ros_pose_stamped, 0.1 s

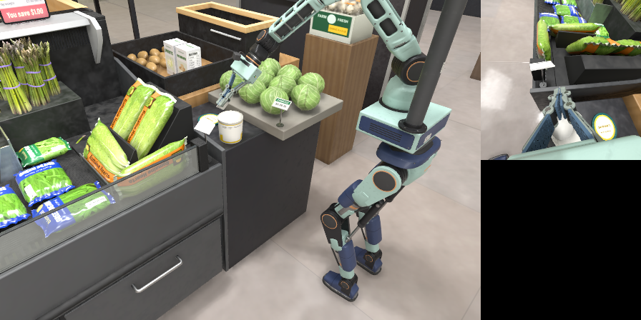R 511 470 1012, 21 63 -74, 94 8 34, 0. Camera -410 1216 1584, 60 -55 -58, -67 -74 0
pose: {position: {x: 0.5106, y: 0.4702, z: 1.0122}, orientation: {x: -0.590, y: -0.724, z: -0.335, w: 0.126}}
gripper: {position: 0.0000}

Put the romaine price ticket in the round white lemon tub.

pose: {position: {x: 0.5328, y: 0.4411, z: 1.0080}, orientation: {x: -0.727, y: -0.609, z: -0.289, w: 0.134}}
gripper: {position: 0.0001}
